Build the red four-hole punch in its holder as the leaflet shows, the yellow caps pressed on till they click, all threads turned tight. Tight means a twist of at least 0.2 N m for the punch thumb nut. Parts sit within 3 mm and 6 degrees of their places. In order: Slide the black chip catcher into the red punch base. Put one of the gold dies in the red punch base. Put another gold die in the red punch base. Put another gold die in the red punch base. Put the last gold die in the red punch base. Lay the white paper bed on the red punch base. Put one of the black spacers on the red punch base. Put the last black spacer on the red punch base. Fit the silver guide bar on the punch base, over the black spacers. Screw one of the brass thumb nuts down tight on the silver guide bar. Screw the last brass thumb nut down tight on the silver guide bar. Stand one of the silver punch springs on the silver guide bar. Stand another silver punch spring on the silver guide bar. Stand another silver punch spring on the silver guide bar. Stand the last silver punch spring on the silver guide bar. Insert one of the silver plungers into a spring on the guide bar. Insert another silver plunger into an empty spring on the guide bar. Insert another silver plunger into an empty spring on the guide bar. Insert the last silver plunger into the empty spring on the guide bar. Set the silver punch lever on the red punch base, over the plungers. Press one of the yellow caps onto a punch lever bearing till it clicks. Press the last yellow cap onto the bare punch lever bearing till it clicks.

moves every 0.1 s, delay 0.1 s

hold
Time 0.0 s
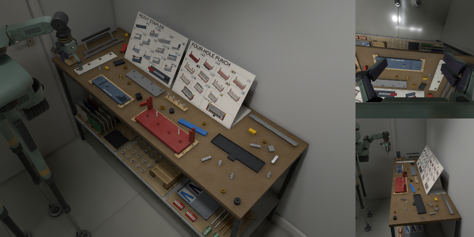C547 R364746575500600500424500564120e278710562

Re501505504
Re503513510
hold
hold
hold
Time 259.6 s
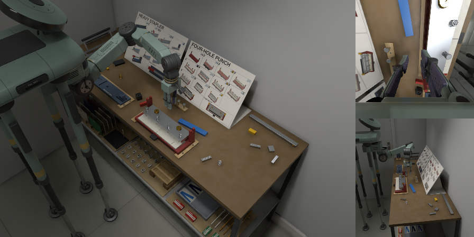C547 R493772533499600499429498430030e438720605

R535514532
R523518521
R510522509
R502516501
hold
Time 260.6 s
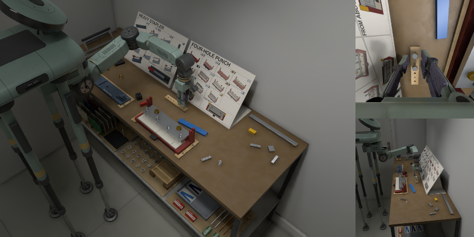C547 R507783547500600500429500430030e439726606

R500511500
R500510500
R500506500
hold
hold
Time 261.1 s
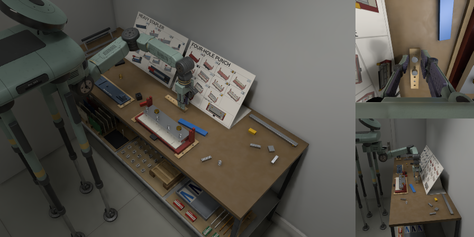C547 R507787547500600500429500430030e439729606

R499500500500500499470
hold
R500500500
hold
hold
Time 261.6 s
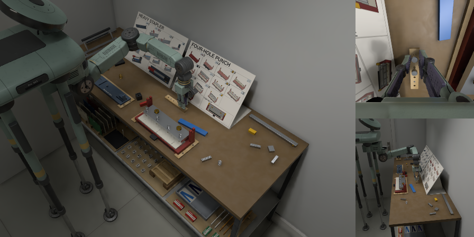C547 R507787547501600500429500430015e439729607

hold
hold
hold
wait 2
R500488500
R500474499
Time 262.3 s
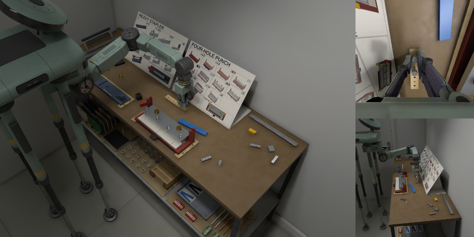C547 R507787547501600500429500430013e439729607

R499462495
R499457488
R498466473
R496479458e518490477
R496488451
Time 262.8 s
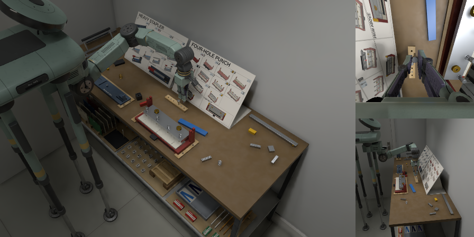C547 R506769541501600500429500430013e440719602

R496492448
R495494448
R495494448
R496494448
R496494449
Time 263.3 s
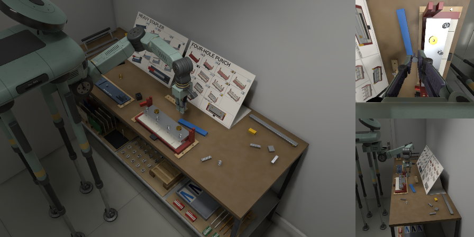C547 R504764513501600500429501430013e452715585

R495495449
R495497454
R497507470
R499516487
R500513497
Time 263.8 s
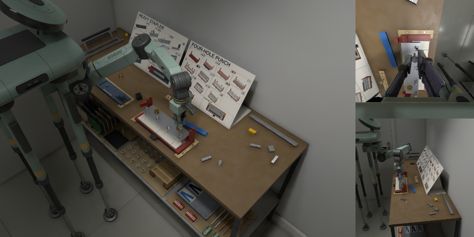C547 R502763488501600501429501430013e459714567

R500504500
hold
hold
R500506500499500501500
R500512500498500502500
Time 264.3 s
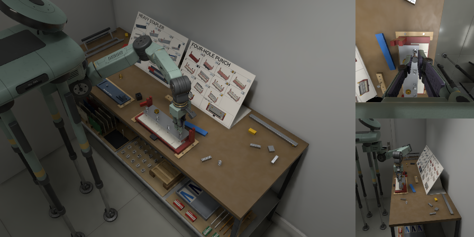C547 R502766487501600500429500430013e460715567

R500516501
R500515501
R500513500
R500511500
R500509500
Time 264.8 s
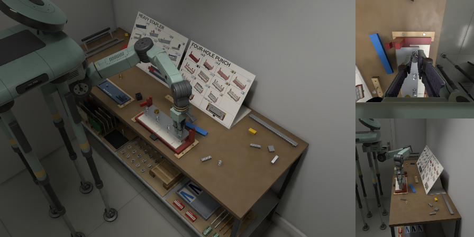C547 R502774487499600498429498430013e461719569

R500507500
R500504500
hold
R500501500
hold
R500501500500500500511
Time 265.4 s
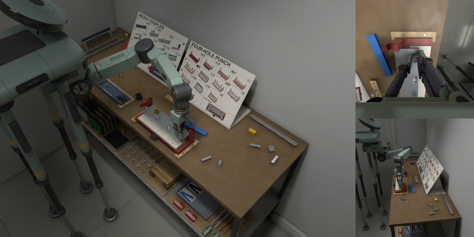C547 R502777487499600498429498430013e461721569

hold
hold
hold
R500498500
R500488500
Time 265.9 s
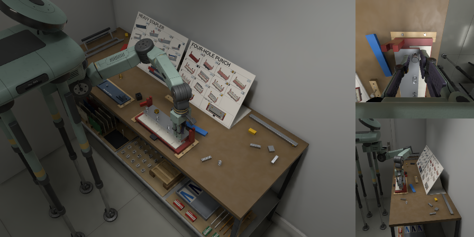C547 R502777488499600498429498430025e461721569

R500478504500500500505
R499480520
R499488537
R499497548
R499504550501500500500
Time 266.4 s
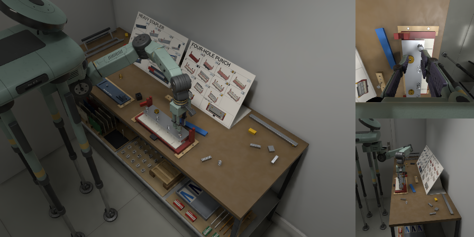C547 R501769496499600498429498430030e457717576

R499507552
R499507552
R499506551
R499506552
R499506553501500500500
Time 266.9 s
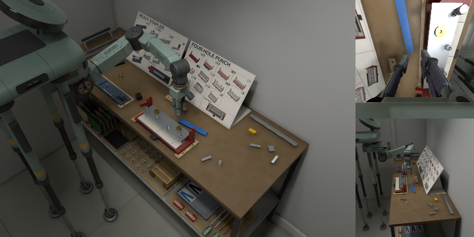C547 R501772524500600498429499430030e446719596

R499507553
R499509551501500500500
R499512544e480510520
R500517527e489513513
R500520510
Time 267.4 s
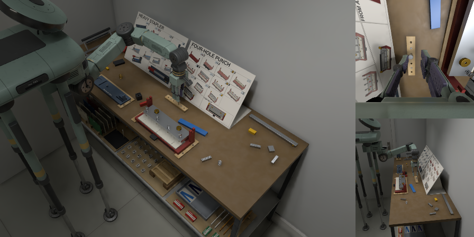C547 R500777552500600499429499430030e432724611

R500513501
R500504499501500500500
hold
R500500500
R500501500
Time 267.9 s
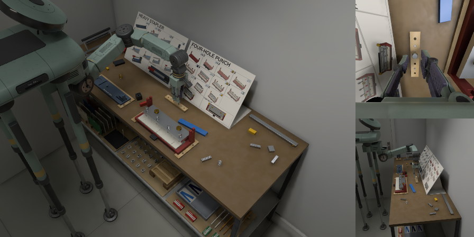C547 R500782554500600500429500430030e431727612

R500505500
R500510499
R500511499
R499510499
R499506500
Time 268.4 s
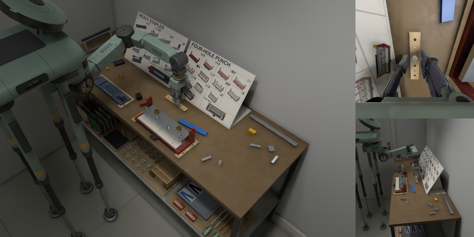C547 R500786554500600500429500430030e432728613

hold
hold
R500500500500500500470
hold
hold
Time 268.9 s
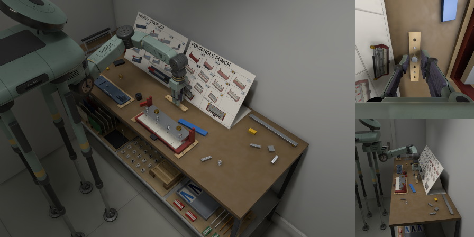C547 R500787554500600500429500430026e431729613

hold
hold
hold
hold
hold
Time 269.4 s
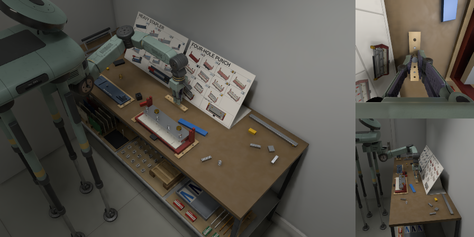C547 R500787554500600500429500430014e431729613

R500488500
R500476499
R499465497
R498459492
R495465478
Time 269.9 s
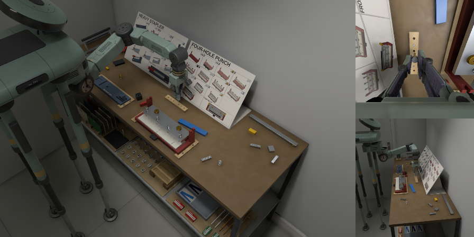C547 R500776553500600500429500430013e431724612

R492476465
R491486457
R490492454
R489494453
R489493452
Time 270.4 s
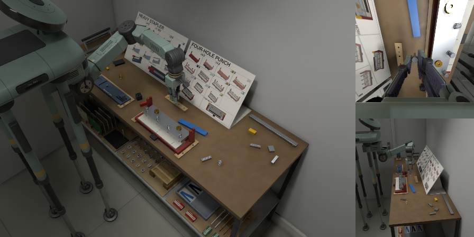C547 R495765532500600501429500430013e438716603

R489493453
R489494454
R489495454
R491498459
R494507473
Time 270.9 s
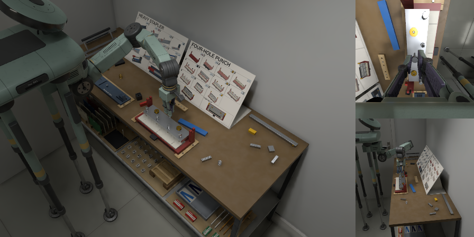C547 R489762507500600501429500430013e448711588

R497515489
R499512499
hold
hold
hold
R500507500
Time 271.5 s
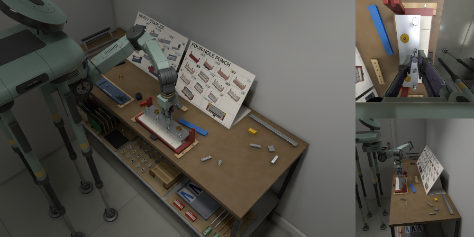C547 R488766502500600500429500430013e451712584

R500513500
R500515500
R500514500
R500513500
R500511500
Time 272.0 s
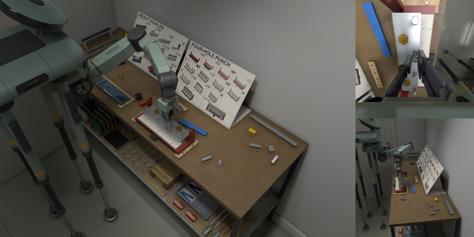C547 R488773502500600500429500430013e452714584

R500509500
R500508500
R500505500
hold
hold
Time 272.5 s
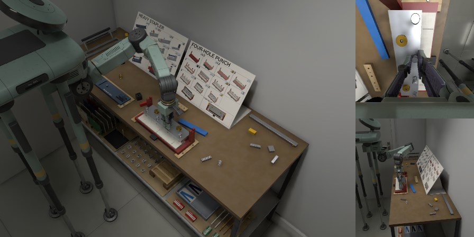C547 R488777502500600500429500430013e452716585

R500501500500500500511
hold
hold
hold
R500492500
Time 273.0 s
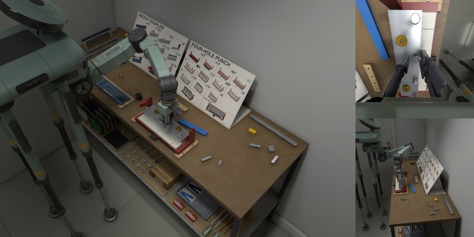C547 R488777502500600500429500430025e452716585

R500480500
R496472508500498500509e492491506
R487472522500495500500
R480479536500491500500
R475490544500490501500e471504540
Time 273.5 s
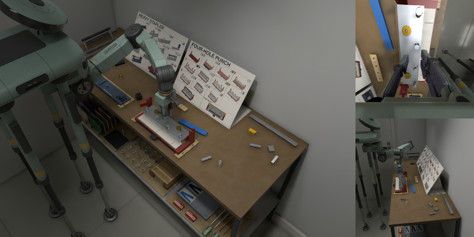C547 R484766508500600500432500426032e448712588

R472497547500489501500e471517543
R472499548500488501500e465514542
R472499548500488501500e458507538
R472499547501489501500e453501534
R472499548501489501500e447498531
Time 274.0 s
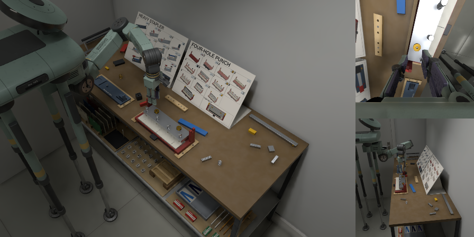C547 R469764534500600499450500414034e429716611

R472499549500489501500e443501529
R472499548500489501500e443506525
R472499548500488501500e444512521
R472499548501488501500
R472498549501489501500e439507511
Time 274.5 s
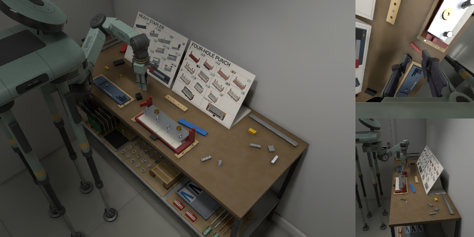C547 R454763560500600499470499405034e398719626

R472498548500489501500e433496502
R472499547500488501500e432493496
R473500547501489500500e439500493
R473501547501489500500e442497487
R472502549501488501500e446497484
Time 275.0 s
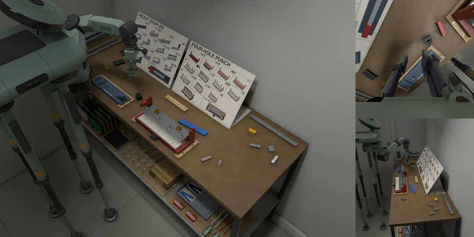C547 R437762589501600499493499400034e355720625

R472502547501489501500e455503485
R472504548500489500500e457498480
R473506547500489500500e462498480
R473506547501489500500
R473507548501488500500
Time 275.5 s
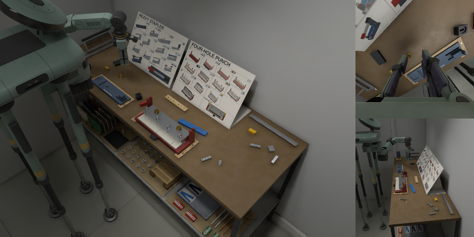C547 R423764613500600499512499401034e336720617

R473507547501489501500
R473507547501489501500e482493485
R473507548501488500500e485489485
R473506547501489500500
R473507548501489500500
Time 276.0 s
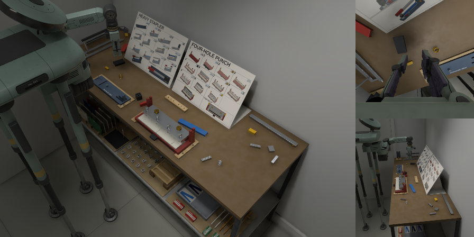C547 R408768639500600499534499406034e324721609

R474508547501489500500
R474507546501489500500
R474507547501488501500
R474507547501489501500
R474508549501489500500
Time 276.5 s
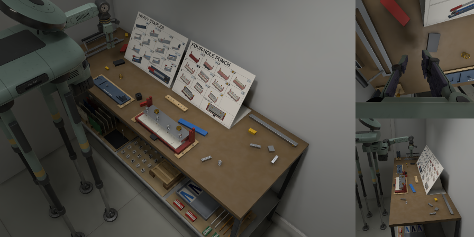C547 R393772665500600499553499415034e323724609

R475508547501489500500
R475507546501489500500
R481510537501491500500
R489518522501495501500
R498517509502498501500
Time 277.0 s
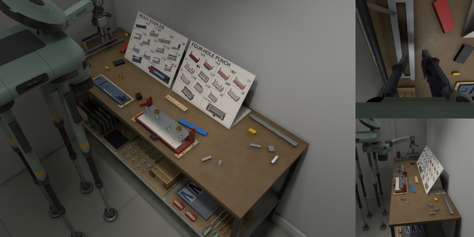C547 R379777688501600499568499427034e328728614

R501508502
hold
hold
hold
hold
R500510501
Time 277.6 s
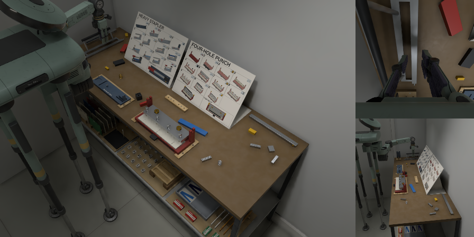C547 R379781689500600500569500428034e328730615

R500521501
R500526501
R500524501
R499521500
R500517500
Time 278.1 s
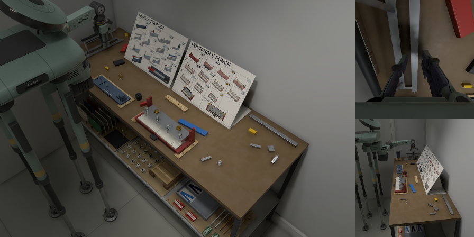C547 R379790689500600500569500428034e327734615

R500510500
hold
R500500500
R500500500499500500466
hold
